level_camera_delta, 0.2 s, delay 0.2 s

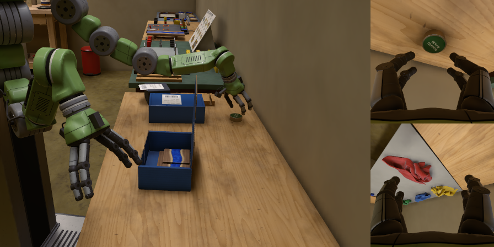R -146 409 605, 45 85 -28, 53 0 85, 126, tips 18 -74 147, 18 74 147, -18 74 147, -18 -74 147. L 264 540 1372, 41 89 22, -47 0 88, 69, tips 18 43 147, 18 -43 147, -18 -43 147, -18 43 147. Base. Camera 603, 2 42 91, 100 -4 0

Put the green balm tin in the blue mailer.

R500500500500500500500t500500500i500499500m500499500r500501500 L500521501500500500500t500500500i500500500m500500500r500500500 B500500500
